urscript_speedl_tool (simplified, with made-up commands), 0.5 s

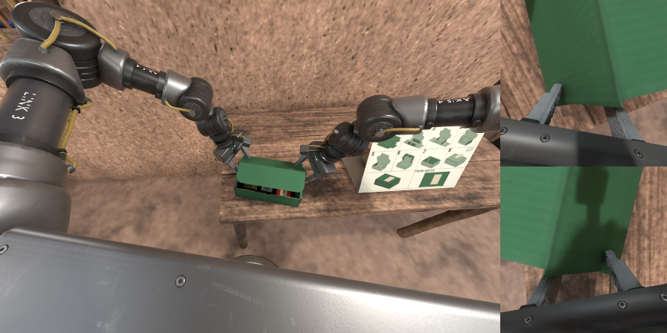R 190 518 341, -33 94 13, -26 -22 94, 62. L -33 518 383, 35 94 0, -58 22 -78, 62. Base. Head 8 55. Camera 650, 0 82 58, 100 0 0

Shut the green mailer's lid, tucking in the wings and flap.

right: speedl(in_tool([-0.004, -0.007, 0.007, 0.17, 0.09, 0.07]), a=5)
right: rq_move(112)
left: speedl(in_tool([-0.003, 0.007, 0.007, -0.17, 0.08, -0.07]), a=5)
left: rq_move(111)
set_base([0.000, 0.000, 0.000])
set_head([0.00, 0.00])
